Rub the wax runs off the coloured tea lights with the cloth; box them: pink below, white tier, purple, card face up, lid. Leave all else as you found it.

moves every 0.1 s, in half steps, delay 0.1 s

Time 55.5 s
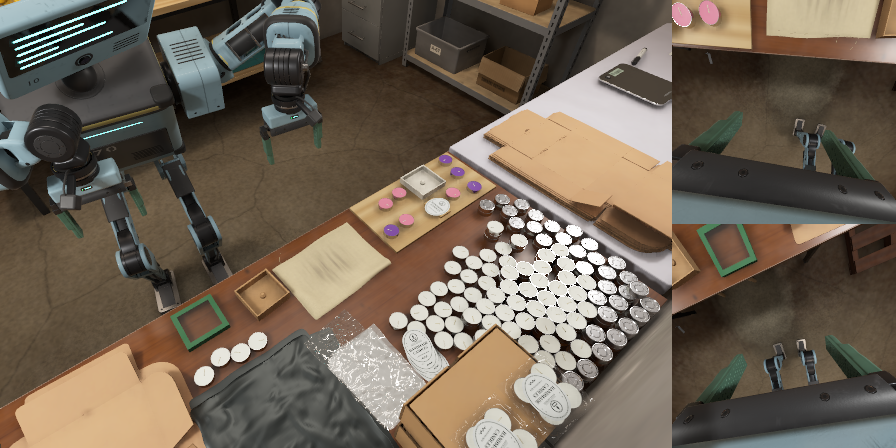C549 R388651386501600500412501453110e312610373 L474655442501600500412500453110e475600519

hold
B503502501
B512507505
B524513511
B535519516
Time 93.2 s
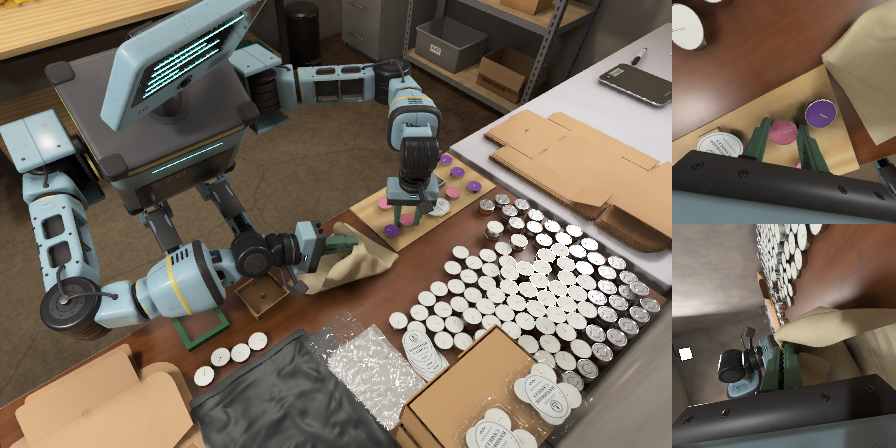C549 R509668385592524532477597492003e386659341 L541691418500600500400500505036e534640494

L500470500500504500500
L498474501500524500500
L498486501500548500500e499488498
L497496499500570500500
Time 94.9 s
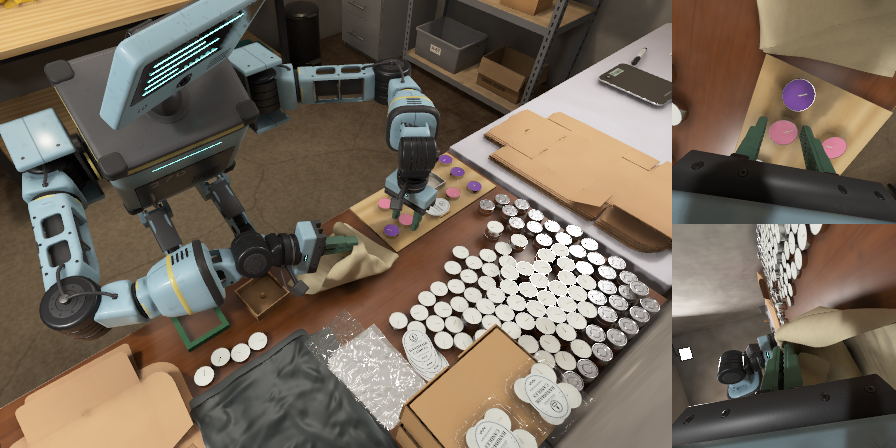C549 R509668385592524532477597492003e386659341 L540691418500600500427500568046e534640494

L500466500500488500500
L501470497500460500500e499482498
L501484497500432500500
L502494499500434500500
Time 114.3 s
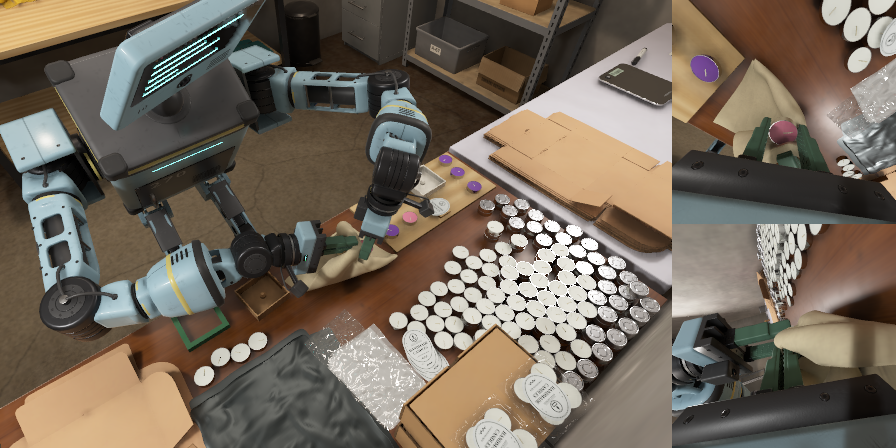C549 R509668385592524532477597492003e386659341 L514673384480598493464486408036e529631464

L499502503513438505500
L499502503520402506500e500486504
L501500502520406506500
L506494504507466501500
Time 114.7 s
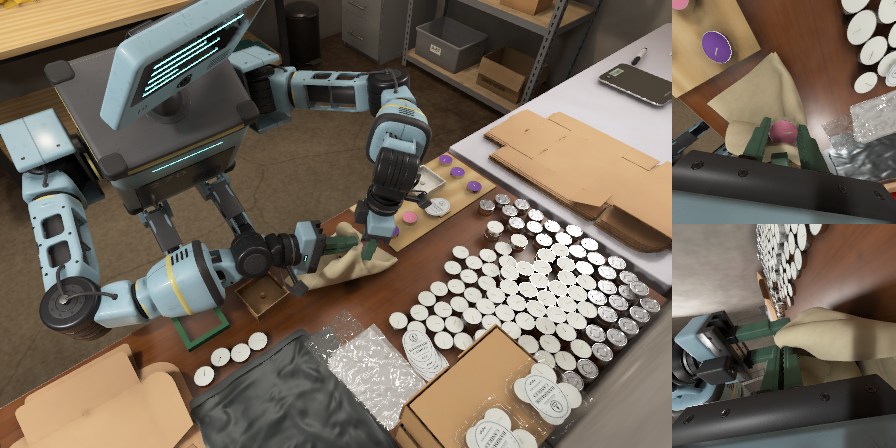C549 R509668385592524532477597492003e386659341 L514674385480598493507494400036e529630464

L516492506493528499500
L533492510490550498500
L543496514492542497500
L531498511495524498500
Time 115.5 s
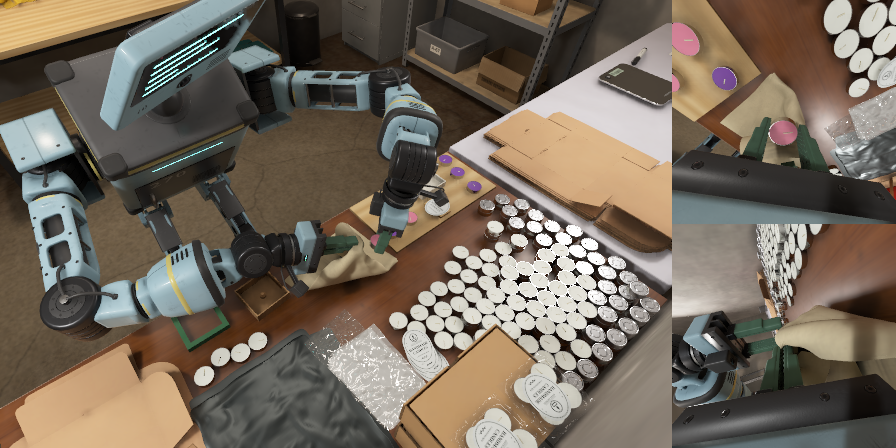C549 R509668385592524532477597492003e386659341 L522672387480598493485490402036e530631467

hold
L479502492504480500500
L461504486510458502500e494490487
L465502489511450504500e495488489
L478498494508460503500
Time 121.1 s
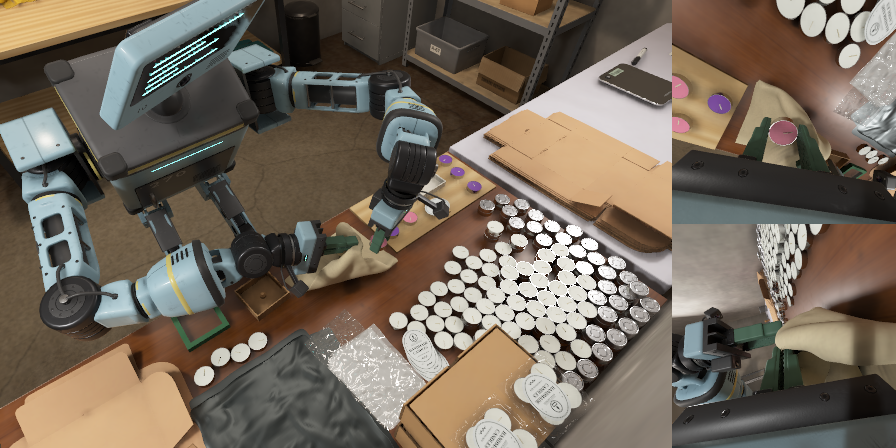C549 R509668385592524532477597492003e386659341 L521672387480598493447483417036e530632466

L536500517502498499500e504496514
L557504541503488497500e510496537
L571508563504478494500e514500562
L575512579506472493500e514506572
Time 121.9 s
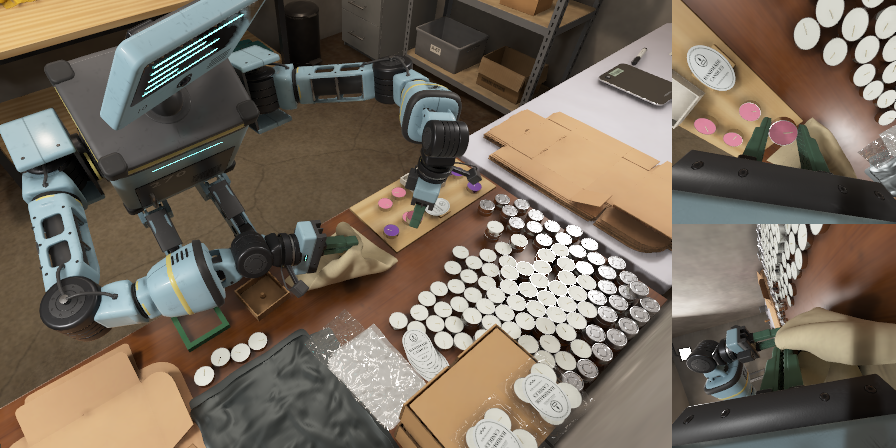C549 R509668385592524532477597492003e386658341 L546675409488599494472491405036e534633486

L579514588508468492500
L579514588508468492500
L576514585507468491500
L564520573505472491500
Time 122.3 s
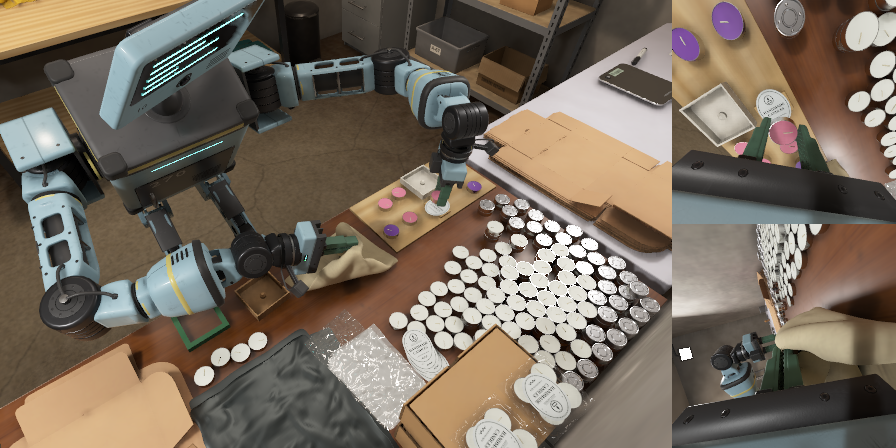C549 R509668385592524532477597492003e386659341 L563678429495600497496497400036e533635499

L551528558504478494500
L530540535503488497500
L513548514502494499500e501506506
L503540503
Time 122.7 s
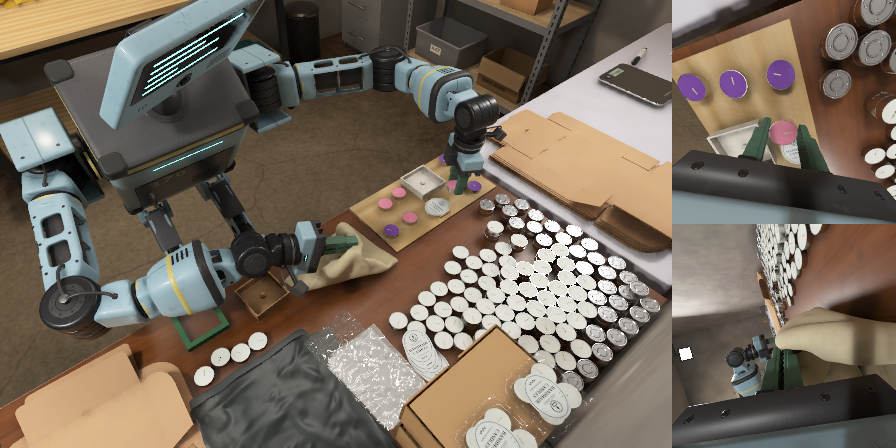C549 R509668385592524532477597492003e386659341 L574685442500600499512499401036e533638506

L500524500
hold
L500504500500500500510
hold
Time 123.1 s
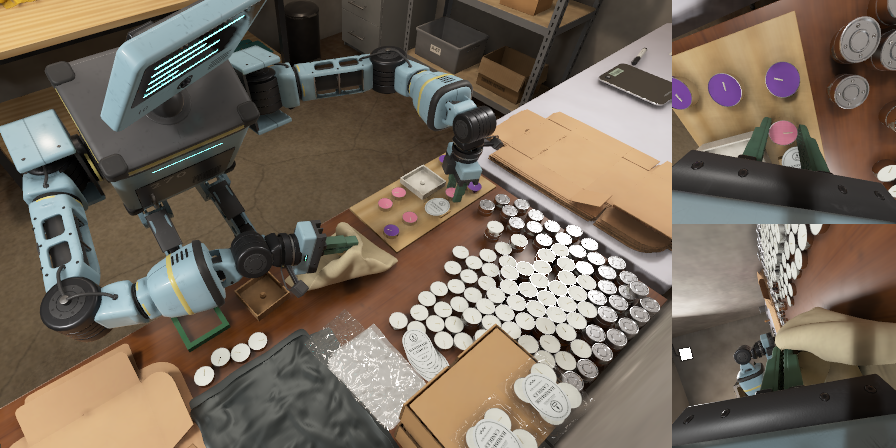C549 R509668385592524532477597492003e386659341 L575691442500600500513500401036e533639506

hold
hold
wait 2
L500484500
L502468499499496498500
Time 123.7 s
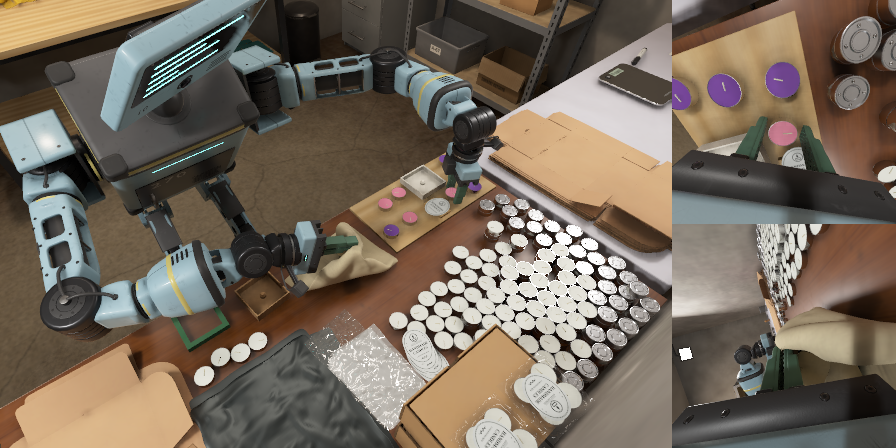C549 R509668385592524532477597492003e386659341 L575691442500600500513500401046e533639506

L508466503499476498500
L517474508500454500500
L525484513501434502500
L532492514500418500500
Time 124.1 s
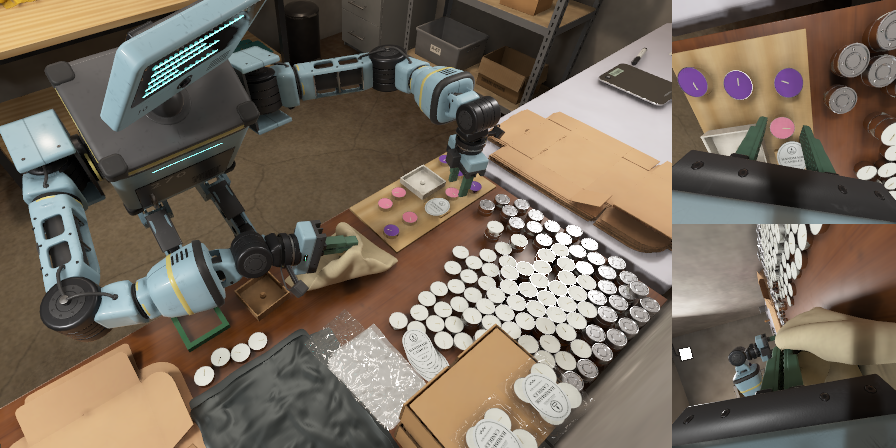C549 R509668385592524532477597492003e386659341 L577685443500600500531499405046e533637506

L532498514502412499500e502494488
L532502514502412499500e503492486
L531504515499420498500
L528504514499434498500
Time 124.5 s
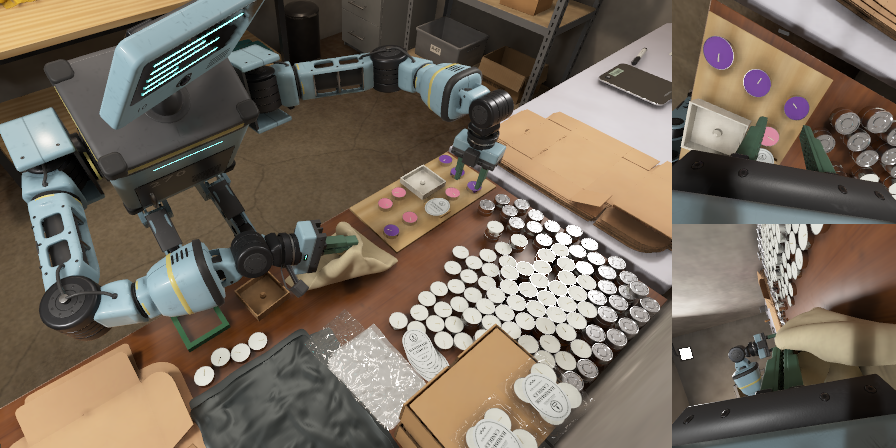C549 R509667385592524532477597492003e386658341 L584684446500600500582500443046e533636503

L524506511500458500500
L518508507500480500500
L511506504502492499500
hold
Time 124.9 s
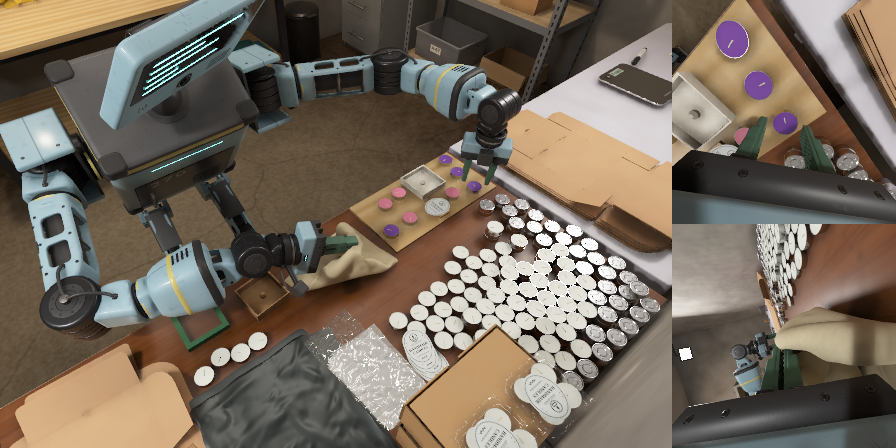C549 R509668385592524532477597492003e386659341 L589685449500600499597500475046e533637501

hold
hold
L498512501500494500500
L497524499500490500500
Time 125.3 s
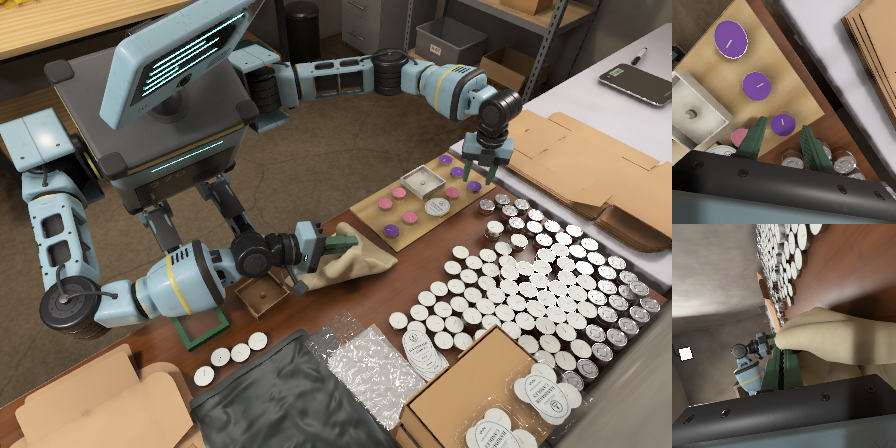C549 R509668385592524532477597492003e386659341 L590685449500600500597500476046e533637501

L498526501500492500500
L498518501
L500510500499498498500
hold
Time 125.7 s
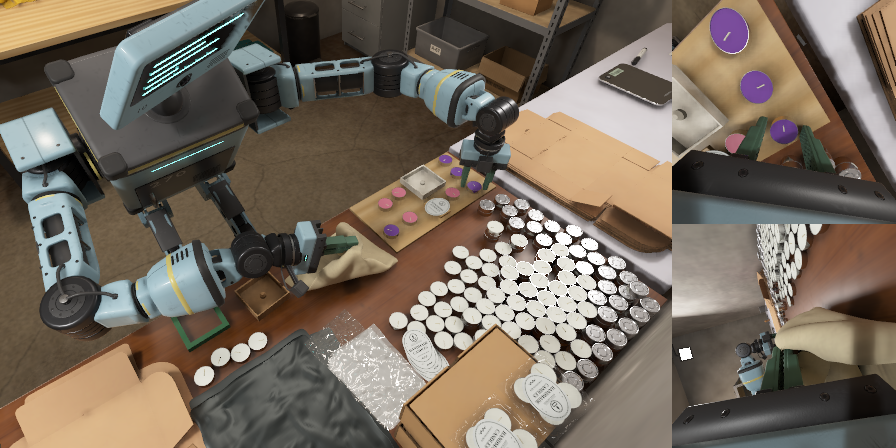C549 R509668385592524532477597492003e386659341 L589690449500600500598500481046e533639502

L500500500
L500500500500500500495
hold
hold
L500500500500500500495
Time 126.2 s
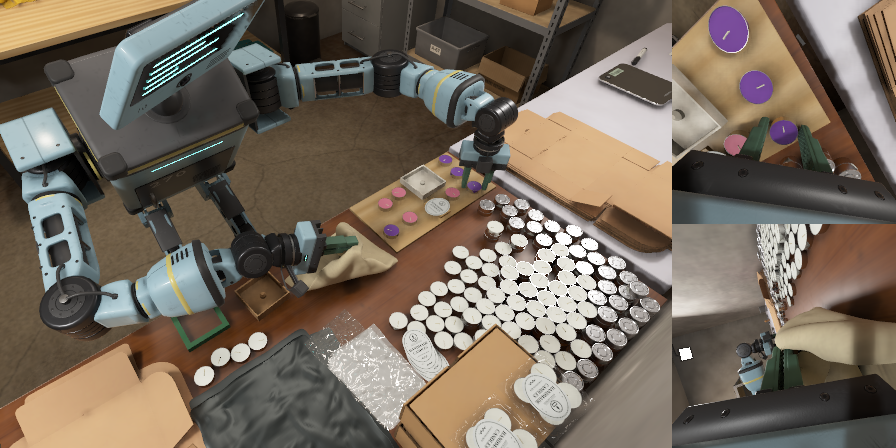C549 R509668385592524532477597492003e386659341 L589690449501600500598499482041e533639502

hold
L500500500501500502495
hold
L500500500500500500495
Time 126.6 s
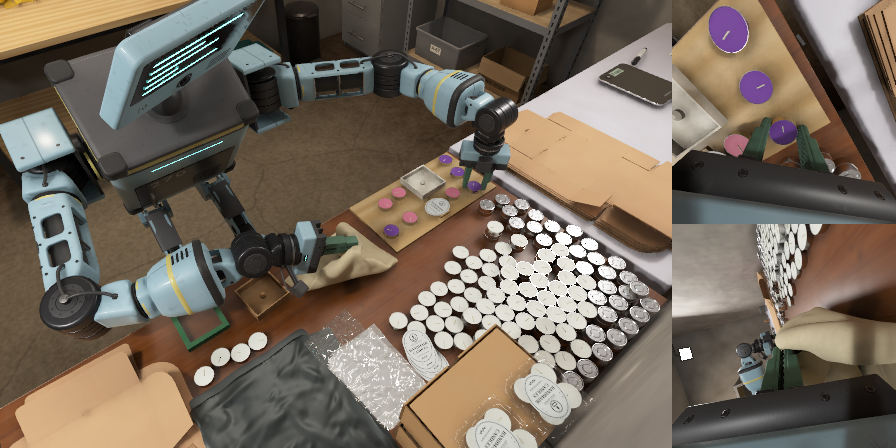C549 R509668385592524532477597492003e386659341 L589690449500600500598500482036e533639502

hold
hold
L500480500
L497458497498502501500
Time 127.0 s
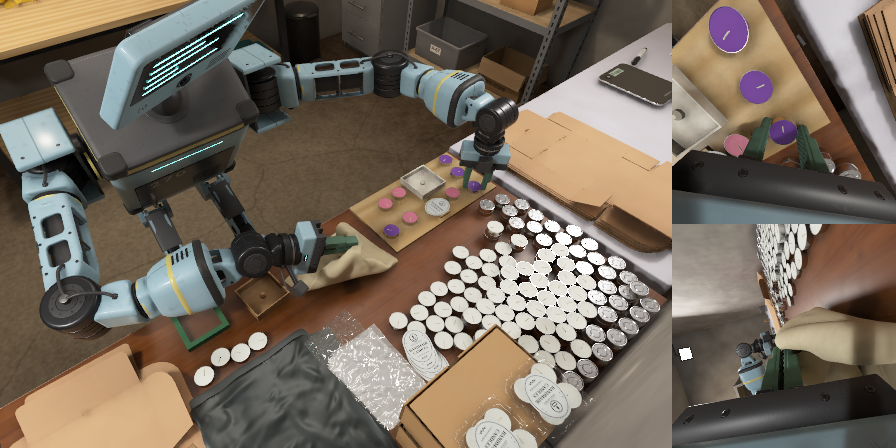C549 R509668385592524532477597492003e386659341 L589690449500600500598500482036e533639502

L484446483498510501500
L466448467496522502500e499480498
L440464443495538504500e499484494
L422480425493550505500e503492486
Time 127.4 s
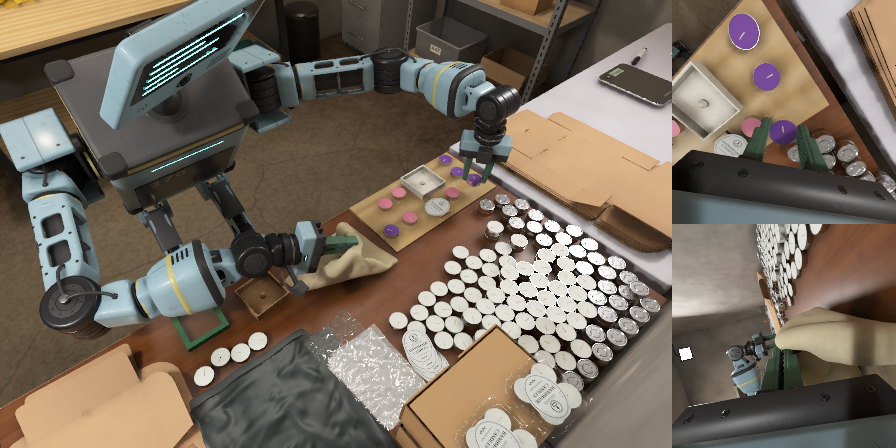C549 R509668385592524532477597492003e386659341 L585680445500600498596500473036e533636501

L411488416492556506500e503494481
L408488413490558507500
L408488413492558506500
L408490413492558508500
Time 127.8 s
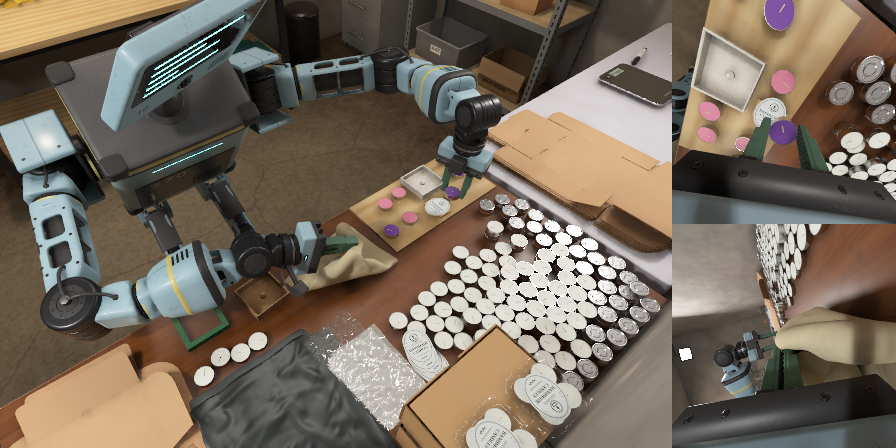C549 R509668385592524532477597492003e386659341 L567676428495600494578500437036e534634497

L408488413491558508500
L406488414490558507500e498490444
L407488416492558506500
L410488417492556506500
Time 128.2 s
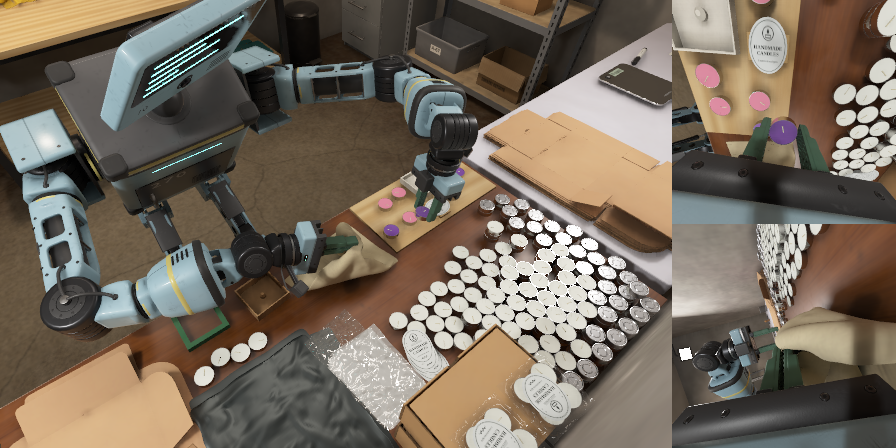C549 R509668385592524532477597492003e386659341 L546674408487599492542498409036e534633486

L415492425492548506500
L421492438493540505500e488492442
L436496458496524502500
L455498476
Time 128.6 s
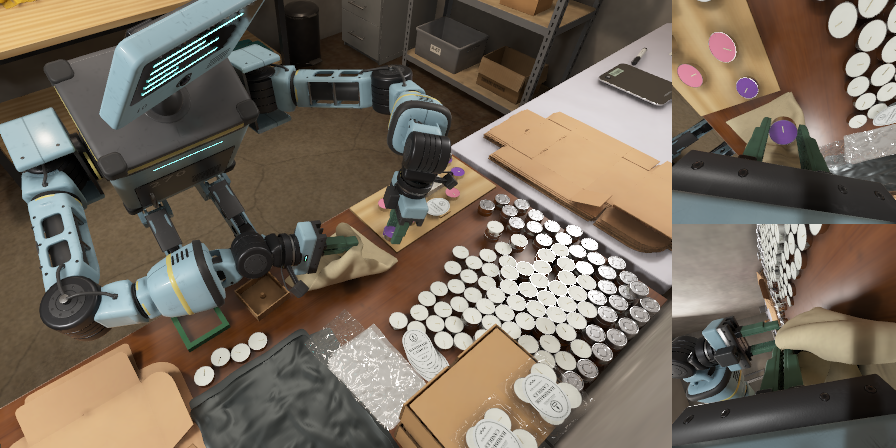C549 R509668385592524532477597492003e386659341 L527672392481598493506494400036e531632471

L477500492
L493500499
hold
hold
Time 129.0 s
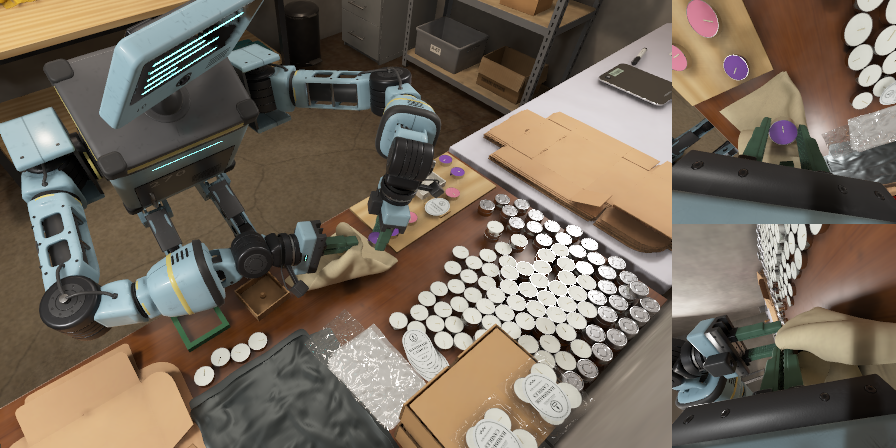C549 R509668385592524532477597492003e386659341 L521672389481598493503493400036e531632468

L479502496501498502500
L460502493500502500500
L463500494495522498500
L475498498493532499500
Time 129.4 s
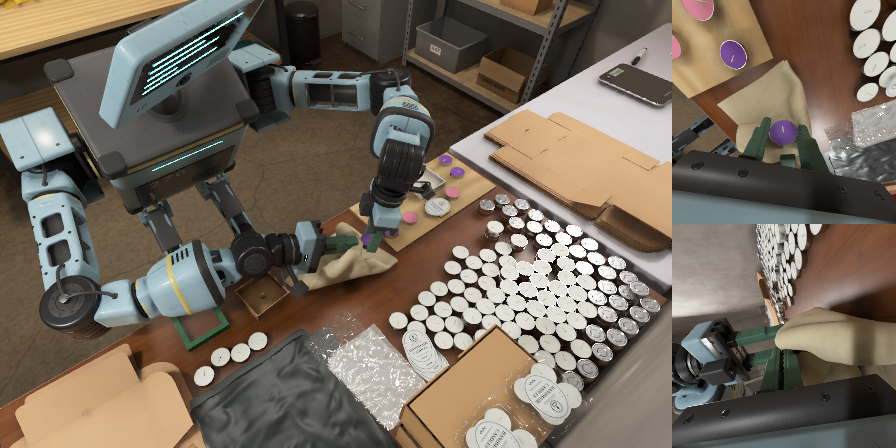C549 R509668385592524532477597492003e386659341 L515672388481598493500493400036e530632467

L489498496503482503500
L497500488516420506500e496486491
L500502485523392508500e494484487
L501500487520402506500e495490489
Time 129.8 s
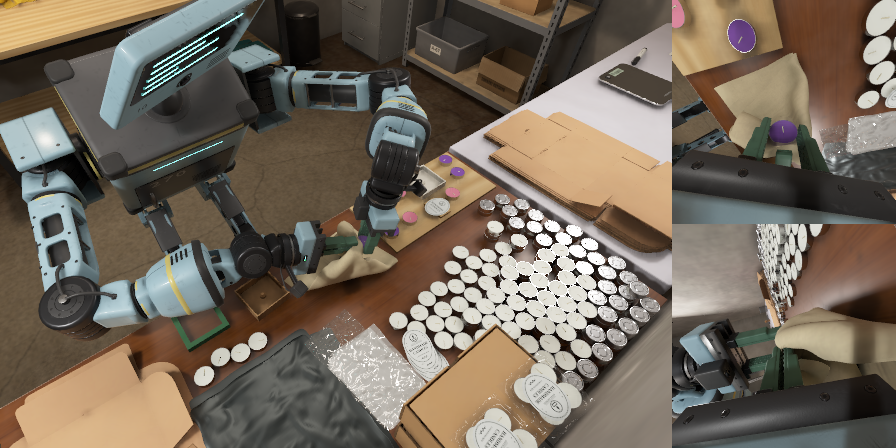C549 R509668385592524531477597492003e385659341 L514672387480598493528499404036e530631466

L498498496503482501500e499500498
L496498506483566496500
L495500513478606494500e505510511
L494500511481600495500e503506507
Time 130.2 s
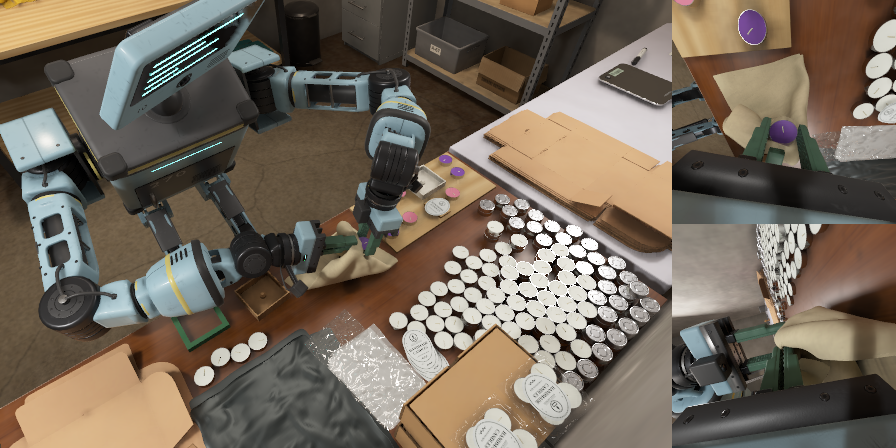C549 R509668385592524532477597492003e386659341 L514672387481598492523497403036e530631466

L496500502498518501500
L501502493515432504500
L503500488520394506500
L503500488518402507500e496484495
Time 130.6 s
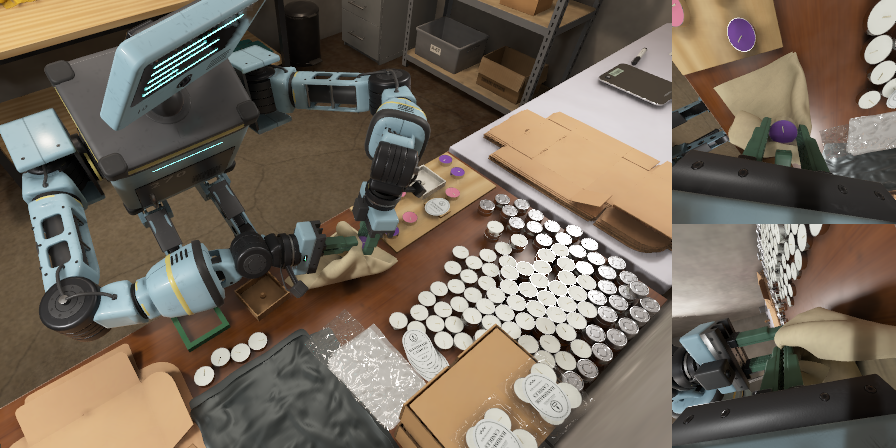C549 R509668385592524531477597492003e386659341 L514672387481598493528499404036e530632466

L500500496503482503500
L496500506485568496500
L495502513477606492500
L494500511480600494500
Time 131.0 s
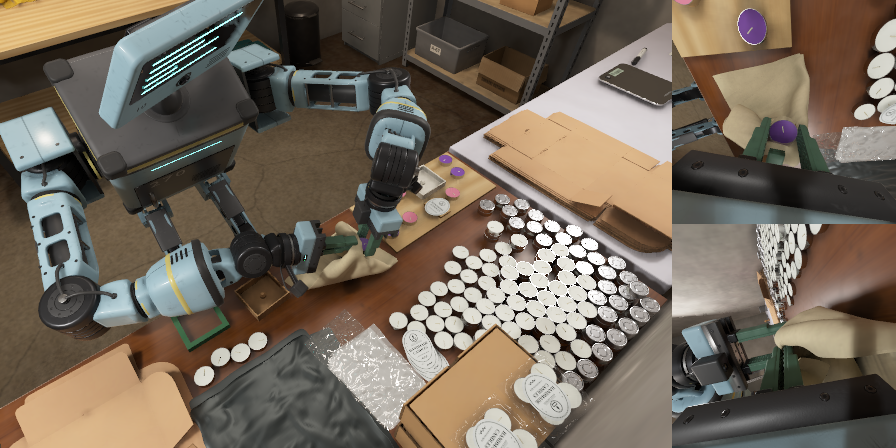C549 R509668385592524532477597492003e386658341 L514673387481598493523497403036e530631466

L496500502497520499500e500500500
L501502493516432506500
L503502488521394508500
L503500488518402507500e496486491
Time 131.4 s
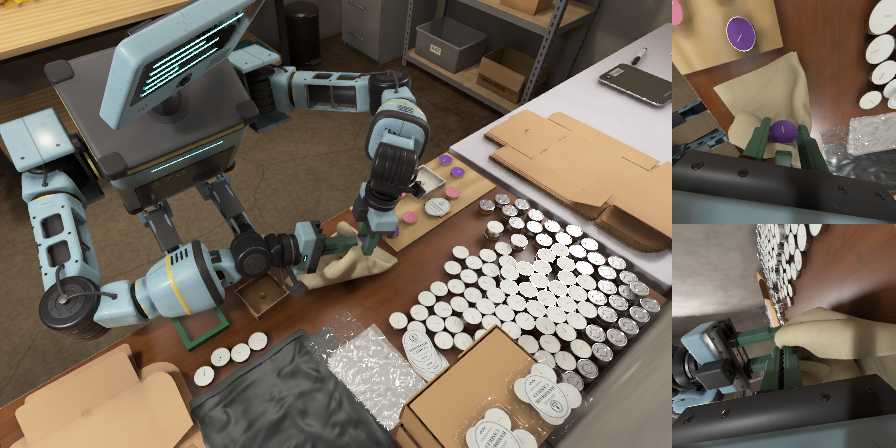C549 R509668385592524531477597492003e386659341 L513673387480598494529500404036e530632466

L500500496503482501500e498494496
L496500506485568496500
L494502511477608492500e505510511
L495500513480604494500e503504507
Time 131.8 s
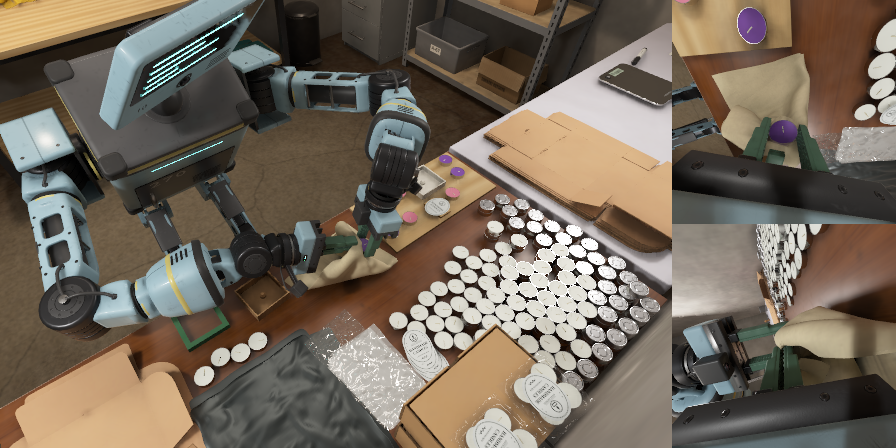C549 R509668385592524532477597492003e386659341 L513673387481598493523497403036e530632466

L505494507493538499500
L517492504506470504500
L535492506511448504500
L546494511510454502500
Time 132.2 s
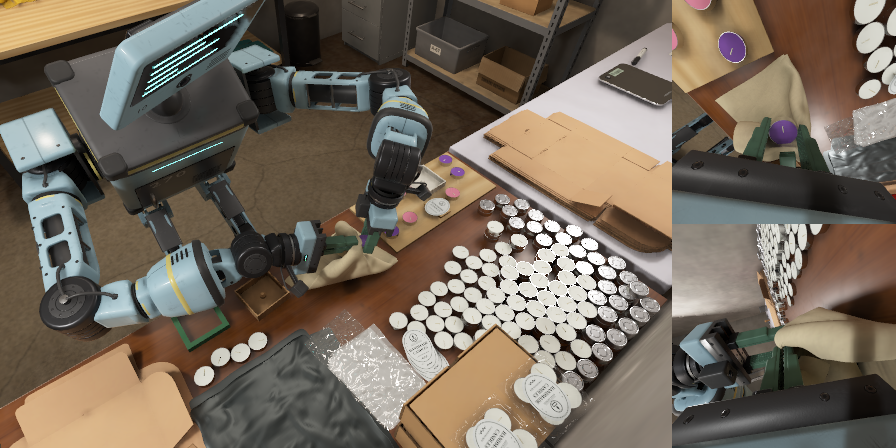C549 R509668385592524532477597492003e386659341 L516672388480598493509495401036e530632467

L532498508504472500500
L510500502502492499500
hold
hold
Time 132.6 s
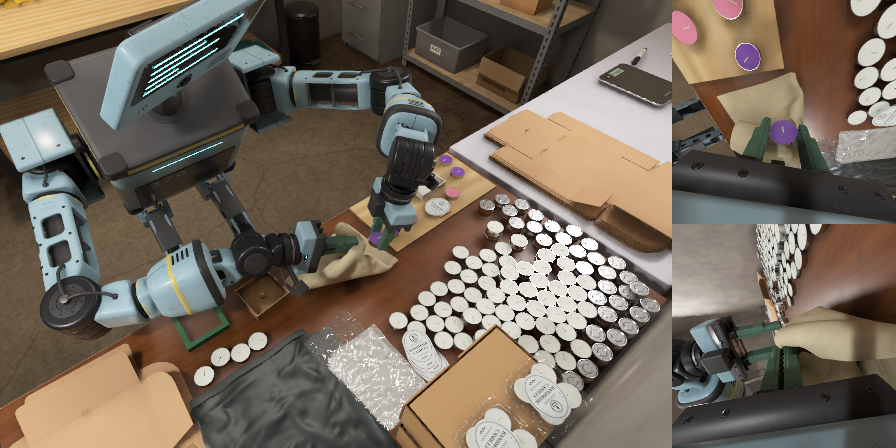C549 R509668385592524532477597492003e386659341 L521671389480598493525498403036e531632469

hold
hold
L481504486495522498500
L466506476492540497500
L469502479497518499500
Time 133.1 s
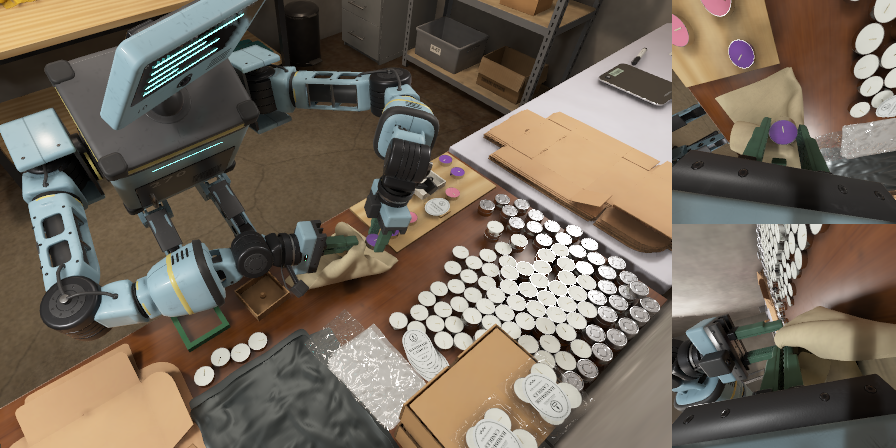C549 R509668385592524532477597492003e386659341 L518672387481598493514496401036e530632468

L479498487501492502500
L488498497496512502500e498494496
L493500503490544498500
L493500505488560497500
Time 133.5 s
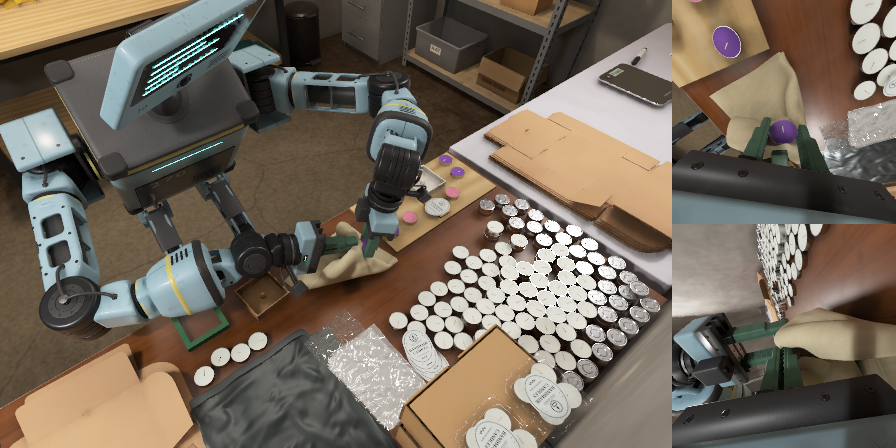C549 R509668385592524531477597492003e386659341 L514672385480598493502493400036e530632464

L494502507488554497500
L496502502498510501500
L498502494508464503500
L499504492512442503500e497492493
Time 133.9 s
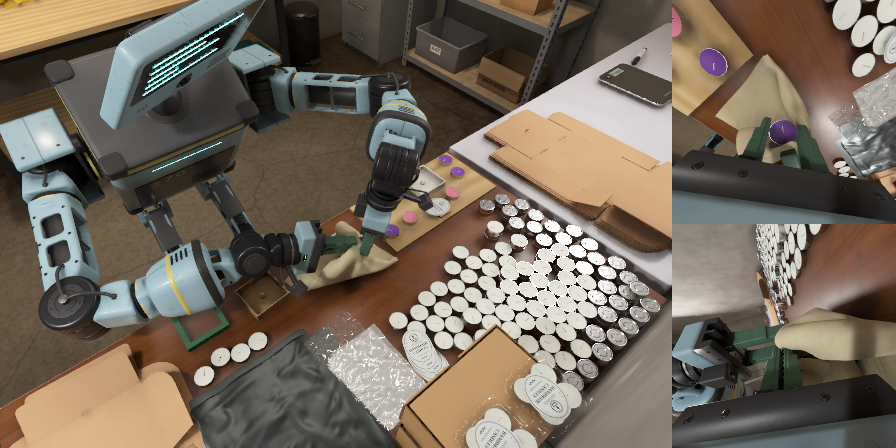C549 R509668385592524532477597492003e385659341 L514672386480598493483490402036e530633465

L501502493511446504500e498492494
L499502498501490502500
L497502503491538500500
L496502506488558497500
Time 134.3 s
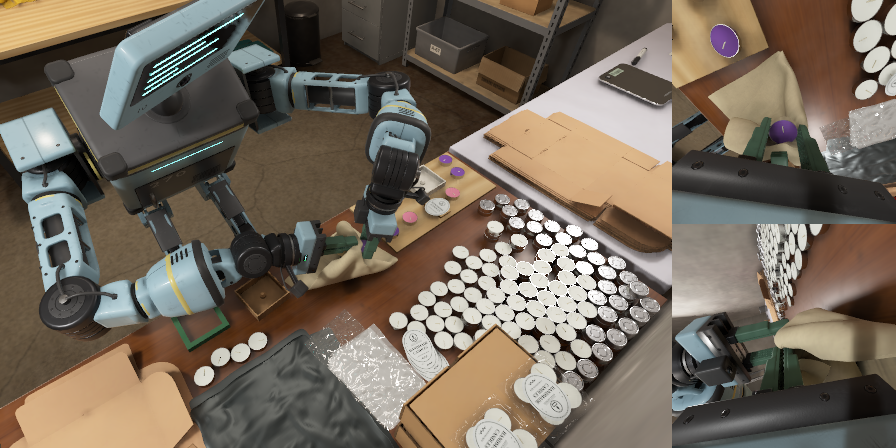C549 R509668385592524532477597492003e386659341 L514673385480598493502493400036e530632464

L496502506489554496500e502502504
L504496505496520500500
L516490506503484503500
L534490509507470501500
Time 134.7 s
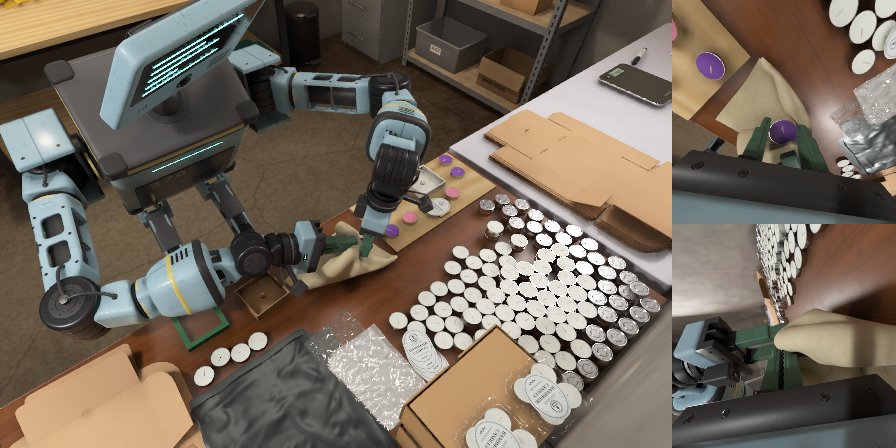C549 R509668385592524532477597492003e386659341 L514673386480598493477488403036e530633465

L544494511505474502500
L530498509503486501500
hold
hold
